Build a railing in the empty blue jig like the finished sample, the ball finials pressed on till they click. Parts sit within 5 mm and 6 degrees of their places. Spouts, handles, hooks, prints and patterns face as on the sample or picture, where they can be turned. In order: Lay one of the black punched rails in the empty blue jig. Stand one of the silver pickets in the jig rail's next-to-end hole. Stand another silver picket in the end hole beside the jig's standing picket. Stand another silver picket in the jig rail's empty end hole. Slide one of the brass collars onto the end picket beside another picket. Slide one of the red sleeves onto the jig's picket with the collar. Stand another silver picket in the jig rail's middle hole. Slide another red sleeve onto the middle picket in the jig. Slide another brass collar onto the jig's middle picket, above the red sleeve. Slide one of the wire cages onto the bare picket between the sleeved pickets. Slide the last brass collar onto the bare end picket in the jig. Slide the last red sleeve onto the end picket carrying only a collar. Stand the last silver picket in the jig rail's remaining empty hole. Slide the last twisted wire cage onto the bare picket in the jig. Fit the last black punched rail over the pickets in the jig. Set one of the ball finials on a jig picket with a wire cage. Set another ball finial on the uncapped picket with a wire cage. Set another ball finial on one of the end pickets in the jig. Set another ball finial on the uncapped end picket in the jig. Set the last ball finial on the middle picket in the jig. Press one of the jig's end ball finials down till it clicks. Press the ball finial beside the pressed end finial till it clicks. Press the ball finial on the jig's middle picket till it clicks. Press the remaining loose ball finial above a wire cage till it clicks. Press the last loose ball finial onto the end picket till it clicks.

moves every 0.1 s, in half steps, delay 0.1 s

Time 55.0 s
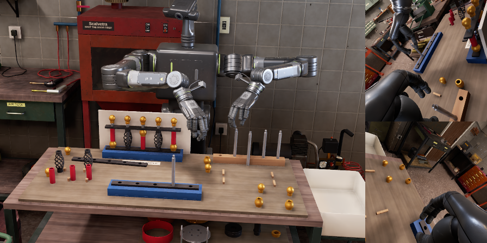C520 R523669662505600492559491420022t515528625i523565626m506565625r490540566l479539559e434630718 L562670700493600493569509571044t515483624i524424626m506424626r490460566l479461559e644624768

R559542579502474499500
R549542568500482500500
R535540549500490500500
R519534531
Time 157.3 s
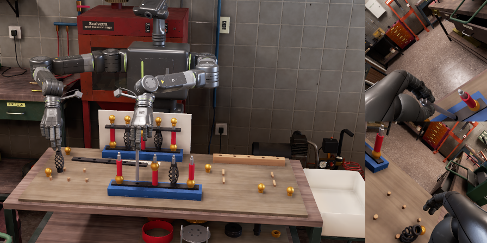C520 R385683671506600495510495401069t514505625i524588625m507588625r490541566l479539560e346633769 L465667632499600491507509599002t516462625i524446625m506444626r490457556l478459551e530623711

L502502503
L503506501
L504508500
L504506500
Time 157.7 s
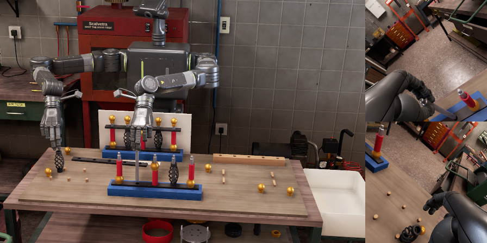C520 R384683671506600495510495401069t514505625i524588625m507588625r490541566l479539560e346633769 L465668632499600491507509599002t516462625i524446625m506444626r490457556l478459551e530623711

L504506502
L504508502
L504508502
L504508502
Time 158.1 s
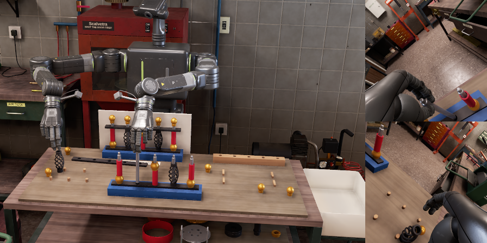C520 R384683671506600495510495401069t514505625i524588625m507588625r490541566l479539560e346633769 L465670632499600491507509599002t516462625i524446625m506444626r490457556l478459551e530625711

L502508503
L502508503
L501508502
L503508501
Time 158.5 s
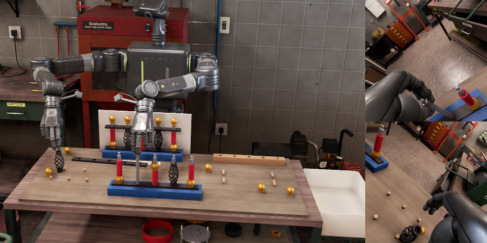C520 R384683671506600495510495401069t514505625i524588625m507588625r490541566l479539560e346633769 L465672632499600491507509599002t516462625i524446625m506444626r490457556l478459551e530626711

L502508503
L502508503
L502508503
L501508502
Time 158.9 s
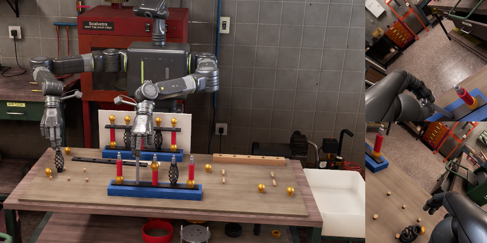C520 R384683671506600495510495401069t514505625i524588625m507588625r490541566l479539560e346633769 L465674632499600491507509599002t516462625i524446625m506444626r490457556l478459551e530627711

L501508502
L501508502
L502508503
L500506504
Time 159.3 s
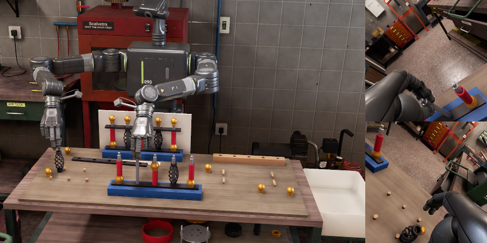C520 R384683671506600495510495401069t514505625i524588625m507588625r490541566l479539560e346633769 L465677632499600491507509599002t516462625i524446625m506444626r490457556l478459551e530628711

L499506503
L501508502t503487495
L501508502
L502506503
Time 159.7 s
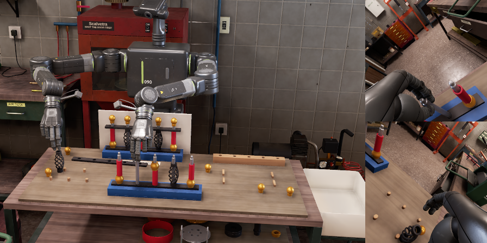C520 R384683671506600495510495401069t514505625i524588625m507588625r490541566l479539560e346633769 L465679632499600491507509599002t516462624i524445625m506444626r490457556l478459551e529629711

L502504503t500488496i498506498m499506497
hold
L503496501
hold
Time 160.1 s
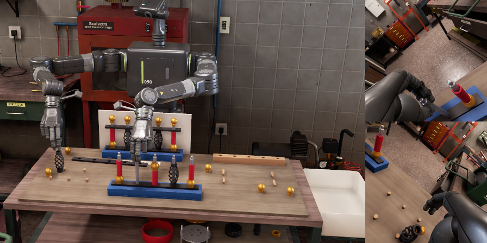C520 R384683671506600495510494401069t514505625i524588625m507588625r490541566l479539560e346633769 L464679632499600491507509599002t515461624i524445626m506444625r490457556l478459551e529629711

hold
L502498503
hold
hold
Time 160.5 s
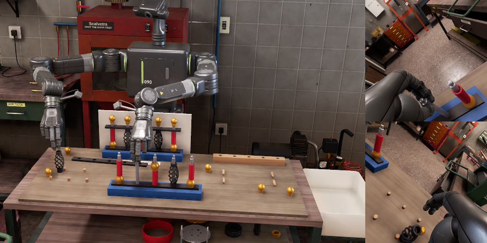C520 R384683671506600495510495401069t514505625i524588625m507588625r490541566l479539560e346633769 L464679632499600491507509599002t515461624i524445626m506444625r490457556l478459551e529629711

R501512502t501501499i500495500m500496500 Lt501492498i499504499m500504499
R503530501t501502499i500494500m500495500 L504496502t500498500i500501500m500501500
R503548501t500503500i500494500m500495500 Lt500501500i500499500m500499500
R502554499t500505500i500495500m500495500 L504492502t500501500i500499500
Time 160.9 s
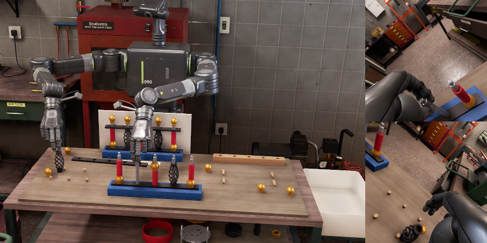C520 R384687671506600495510495401063t515506624i524583625m507584625r490541566l479539560e346635768 L465679632499600491507509599003t515462625i524445626m506444626r490457556l478459551e529629711

R500556500t500506500i500495500m500495500 L501474502t500502499i500498499m500498499
R500554500i500495500m500495500 L502454503t500502500i500497500m500497500
R501548502t500505500i500495500m500495500 L509430506t500507500i499492500m500493500r500501502l500501501
R503538501t500505500i500495500m500495500 L522420512t500507500i499492500m500493500r500501504l500501504
